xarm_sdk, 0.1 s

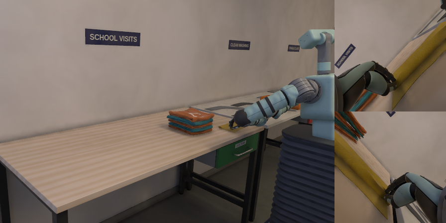R 511 -130 822, 52 1 -85, 85 3 52, 0, tips 13 36 102, 18 48 104, 4 49 105. L 497 102 822, 52 1 -85, -85 -3 -52, 0, tips 14 -36 103, 18 -46 104, 3 -45 103. Base. Camera -406 1681 1336, 67 -71 -24, -72 -69 5
right.set_servo_cartesian([510.9, -130.5, 822.4, 148.6, 0.3, 91.8])
right.set_gripper_position(2)
right.move_thumb(13.4, 35.7, 102.0)
right.move_index(17.6, 48.3, 104.4)
right.move_middle(3.7, 48.6, 104.5)
left.set_servo_cartesian([497.3, 102.4, 821.7, -148.4, -0.1, -88.4])
left.set_gripper_position(0)
left.move_thumb(13.8, -35.9, 102.6)
left.move_index(18.4, -46.3, 104.1)
left.move_middle(3.3, -44.8, 103.1)
base.move(0.0, 0.0, 0.0)

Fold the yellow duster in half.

right.set_servo_cartesian([511.9, -130.7, 823.2, 148.7, 0.3, 91.8])
right.set_gripper_position(0)
right.move_thumb(14.1, 44.3, 98.9)
right.move_index(16.9, 41.1, 102.0)
right.move_middle(3.8, 44.9, 102.9)
left.set_servo_cartesian([498.4, 103.3, 823.4, -148.5, -0.1, -88.3])
left.move_thumb(14.6, -45.3, 98.6)
left.move_index(17.5, -38.7, 101.1)
left.move_middle(3.5, -44.1, 102.5)
